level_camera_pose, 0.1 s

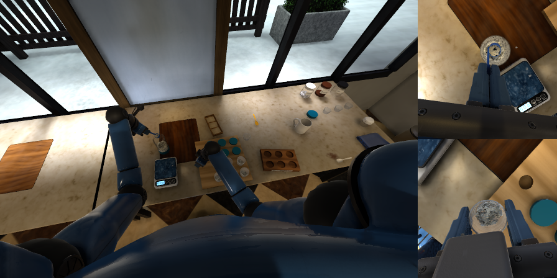R -54 820 371, -31 94 16, 46 0 89, 51. L -334 663 473, 12 94 33, 81 10 -57, 6. Base. Head -10 57. Camera 922, 0 84 54, 100 0 0
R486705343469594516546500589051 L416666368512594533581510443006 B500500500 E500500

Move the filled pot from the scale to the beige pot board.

R499705343471594518552500586048 L416666368512594533581510443000
